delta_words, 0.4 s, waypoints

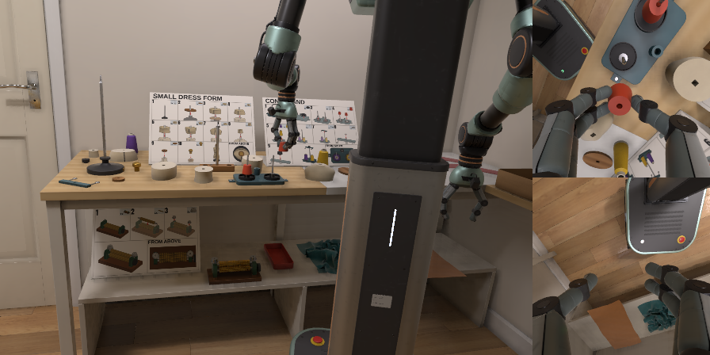R 585 384 1082, 0 100 0, -99 0 12, 59, tips 0 -39 145, 12 38 146, -12 38 146. L 75 256 1368, 0 100 1, -68 0 73, 22, tips 0 19 145, 12 -19 146, -12 -19 146. Base. Camera 1151, 2 27 96, 100 -6 0

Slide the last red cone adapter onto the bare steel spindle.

R left 1 tipaway 0 open 1t500500500i500500500m500500500 L left 34 up 5 near 27 tipaway 0 close 14t500490497i500508498m500507498 B500500500
